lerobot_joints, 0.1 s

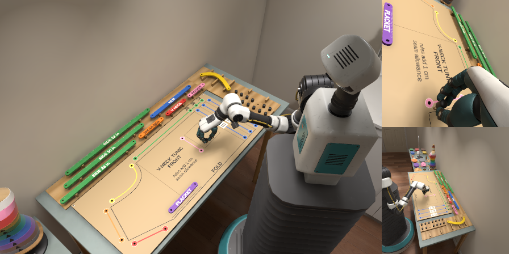R joints -8 18 128 25 -78 -7, 389 -248 79, 3 1 -100, 94 34 3, 8, tips 15 35 124, 24 58 126, 6 58 125, -10 43 56, -22 42 51. Torso joints 405. Base. Camera 371 719 1248, 6 -66 -75, -100 -10 0
{"j1.pos": -8.0, "j2.pos": 18.4, "j3.pos": 127.5, "j4.pos": 25.1, "j5.pos": -78.4, "j6.pos": -6.9, "grip.pos": 9, "thumb_x.pos": 15.0, "thumb_y.pos": 35.0, "thumb_z.pos": 124.0, "index_x.pos": 23.6, "index_y.pos": 58.3, "index_z.pos": 125.7, "middle_x.pos": 6.0, "middle_y.pos": 58.1, "middle_z.pos": 125.1, "ring_x.pos": -10.1, "ring_y.pos": 42.7, "ring_z.pos": 55.8, "little_x.pos": -22.0, "little_y.pos": 41.7, "little_z.pos": 50.8, "t1.pos": 404.8, "forward.pos": 0.0, "left.pos": 0.0, "turn_left.pos": 0.0}

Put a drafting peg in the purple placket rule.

{"j1.pos": -8.1, "j2.pos": 18.6, "j3.pos": 127.5, "j4.pos": 25.2, "j5.pos": -78.2, "j6.pos": -6.8, "grip.pos": 0, "thumb_x.pos": 16.2, "thumb_y.pos": 42.2, "thumb_z.pos": 121.9, "index_x.pos": 22.4, "index_y.pos": 52.3, "index_z.pos": 123.7, "middle_x.pos": 6.5, "middle_y.pos": 55.5, "middle_z.pos": 123.8, "ring_x.pos": -10.6, "ring_y.pos": 42.2, "ring_z.pos": 56.3, "little_x.pos": -21.6, "little_y.pos": 41.7, "little_z.pos": 50.7, "t1.pos": 404.8, "forward.pos": 20.9, "left.pos": 33.6, "turn_left.pos": 6.9}
